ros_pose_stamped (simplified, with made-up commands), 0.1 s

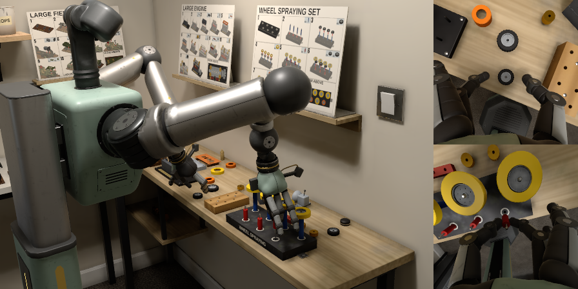R 445 -265 94, 11 -5 -99, -26 -96 2, 9, tips 0 -14 144, 23 78 145, 0 12 146, -23 78 145. L 458 177 41, 48 14 -86, 26 -96 -1, 59, tips 0 39 145, 23 -102 130, 0 -37 147, -23 -102 129. Base. Camera -371 -1229 718, 52 80 -31, 83 -56 -5
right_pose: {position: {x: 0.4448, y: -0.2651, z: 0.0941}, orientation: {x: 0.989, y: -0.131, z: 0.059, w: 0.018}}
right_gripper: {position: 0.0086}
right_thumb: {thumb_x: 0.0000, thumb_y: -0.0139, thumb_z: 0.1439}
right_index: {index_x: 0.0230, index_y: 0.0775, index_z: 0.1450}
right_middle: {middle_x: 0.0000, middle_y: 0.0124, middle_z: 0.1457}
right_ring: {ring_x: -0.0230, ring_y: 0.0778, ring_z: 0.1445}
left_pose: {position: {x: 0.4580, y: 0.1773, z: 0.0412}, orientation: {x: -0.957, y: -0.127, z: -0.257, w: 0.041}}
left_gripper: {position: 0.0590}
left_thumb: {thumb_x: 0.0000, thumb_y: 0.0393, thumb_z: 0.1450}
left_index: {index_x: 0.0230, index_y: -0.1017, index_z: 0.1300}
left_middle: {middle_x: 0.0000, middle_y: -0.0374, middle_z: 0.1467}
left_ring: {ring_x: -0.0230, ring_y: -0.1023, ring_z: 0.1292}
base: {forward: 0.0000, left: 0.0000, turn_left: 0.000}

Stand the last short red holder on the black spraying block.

right_pose: {position: {x: 0.4448, y: -0.2647, z: 0.0922}, orientation: {x: 0.989, y: -0.131, z: 0.060, w: 0.018}}
right_gripper: {position: 0.0000}
right_thumb: {thumb_x: 0.0000, thumb_y: -0.0058, thumb_z: 0.1406}
right_index: {index_x: 0.0230, index_y: 0.0771, index_z: 0.1452}
right_middle: {middle_x: 0.0000, middle_y: -0.0006, middle_z: 0.1403}
right_ring: {ring_x: -0.0230, ring_y: 0.0772, ring_z: 0.1451}
left_pose: {position: {x: 0.4578, y: 0.1774, z: 0.0414}, orientation: {x: -0.957, y: -0.127, z: -0.258, w: 0.041}}
left_gripper: {position: 0.0597}
left_thumb: {thumb_x: 0.0000, thumb_y: 0.0398, thumb_z: 0.1450}
left_index: {index_x: 0.0230, index_y: -0.1028, index_z: 0.1294}
left_middle: {middle_x: 0.0000, middle_y: -0.0377, middle_z: 0.1467}
left_ring: {ring_x: -0.0230, ring_y: -0.1026, ring_z: 0.1290}
base: {forward: -0.0001, left: 0.0000, turn_left: 0.000}
